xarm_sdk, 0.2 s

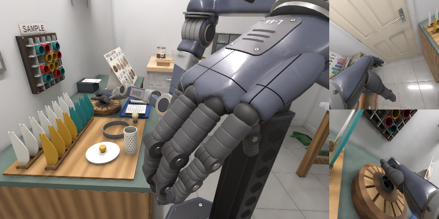R 433 -566 27, 20 -39 -90, 53 -73 44, 0, tips 64 96 80, 23 79 104, 7 73 106, -15 78 106, -32 68 91. L 360 313 358, 0 0 -100, -100 0 0, 96, tips 15 12 123, 21 -106 124, 4 -106 125, -13 -107 122, -28 -104 102. Base. Camera 461 433 485, -34 -83 -44, -93 35 5
right.set_servo_cartesian([433.1, -565.9, 27.3, 153.9, 3.4, 34.3])
right.set_gripper_position(0)
right.move_thumb(64.0, 95.6, 80.0)
right.move_index(22.6, 79.0, 104.5)
right.move_middle(6.9, 73.3, 106.4)
right.move_ring(-15.5, 78.0, 106.3)
right.move_little(-31.7, 68.4, 91.4)
left.set_servo_cartesian([360.0, 313.1, 358.3, 180.0, -0.2, -90.0])
left.set_gripper_position(850)
left.move_thumb(15.1, 12.0, 123.1)
left.move_index(21.1, -105.7, 124.2)
left.move_middle(4.0, -106.2, 125.3)
left.move_ring(-12.5, -106.9, 121.5)
left.move_little(-28.1, -104.4, 102.2)
base.move(0.0, 0.0, 0.0)

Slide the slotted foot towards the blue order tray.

right.set_servo_cartesian([434.8, -571.2, 63.8, 155.3, 2.8, 34.4])
right.move_index(22.6, 80.5, 104.8)
right.move_middle(6.3, 68.0, 102.7)
right.move_ring(-15.5, 81.1, 107.3)
right.move_little(-32.0, 69.1, 92.0)
left.set_servo_cartesian([360.7, 311.5, 358.6, 180.0, -0.2, -90.0])
